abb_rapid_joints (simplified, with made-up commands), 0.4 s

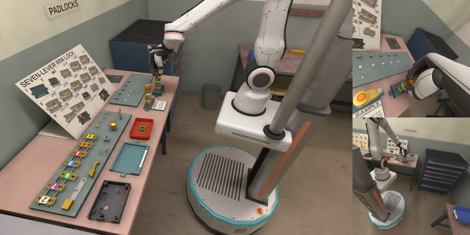R joints -9 0 127 -62 42 76, 570 -8 947, 3 -1 -100, 78 -63 3, 20, tips 21 45 176, 34 86 178, 9 86 178, -13 57 86, -29 57 77. Torso joints 476. Base. Camera 142 845 1443, 26 -72 -65, -93 -36 3
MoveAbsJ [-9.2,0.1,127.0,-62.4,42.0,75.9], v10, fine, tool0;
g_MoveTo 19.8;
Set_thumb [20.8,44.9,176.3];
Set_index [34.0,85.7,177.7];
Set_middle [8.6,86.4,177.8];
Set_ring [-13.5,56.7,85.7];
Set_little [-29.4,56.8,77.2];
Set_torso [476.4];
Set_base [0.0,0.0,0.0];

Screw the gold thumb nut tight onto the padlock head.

MoveAbsJ [-15.4,14.7,109.1,-64.9,81.8,95.4], v200, fine, tool0;
g_MoveTo 4.5;
Set_thumb [22.7,55.8,173.3];
Set_index [33.0,81.7,176.7];
Set_middle [8.6,81.5,175.7];
Set_ring [-13.9,58.9,80.7];
Set_little [-29.9,58.4,73.1];
